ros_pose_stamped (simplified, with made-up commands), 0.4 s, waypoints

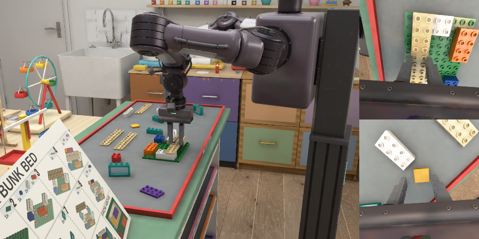R 643 -312 48, 0 1 -100, 81 -58 0, 45. L 370 148 51, 0 0 -100, 98 21 0, 25. Base. Camera -183 1219 530, 43 -85 -32, -89 -45 0
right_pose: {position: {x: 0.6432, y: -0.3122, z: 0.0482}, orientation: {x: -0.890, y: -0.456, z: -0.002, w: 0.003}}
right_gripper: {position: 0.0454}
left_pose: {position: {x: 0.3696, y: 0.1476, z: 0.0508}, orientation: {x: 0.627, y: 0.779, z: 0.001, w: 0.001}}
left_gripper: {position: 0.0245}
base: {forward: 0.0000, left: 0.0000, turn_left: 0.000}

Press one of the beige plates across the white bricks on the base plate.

right_pose: {position: {x: 0.6445, y: -0.3122, z: 0.0483}, orientation: {x: -0.890, y: -0.456, z: -0.002, w: 0.003}}
left_pose: {position: {x: 0.3702, y: 0.1473, z: 0.0490}, orientation: {x: 0.627, y: 0.779, z: 0.001, w: 0.000}}
left_gripper: {position: 0.0395}
base: {forward: 0.0001, left: 0.0000, turn_left: 0.000}
